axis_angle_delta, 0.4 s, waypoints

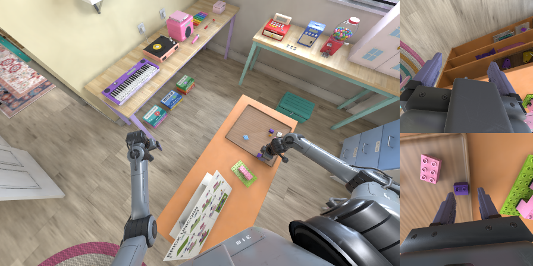R 255 -499 843, 0 0 -100, -58 81 0, 44. L 529 155 960, 0 0 -100, 0 -100 0, 94. Base. Camera 215 -23 1732, 37 -16 -92, -39 -92 0

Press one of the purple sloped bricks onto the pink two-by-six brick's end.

right position: 0.4 -1.1 -0.5; rotation: -0.02 -0.05 -1.00 7.7
left position: 0.0 0.0 0.0
base: 0.0 0.0 0.0
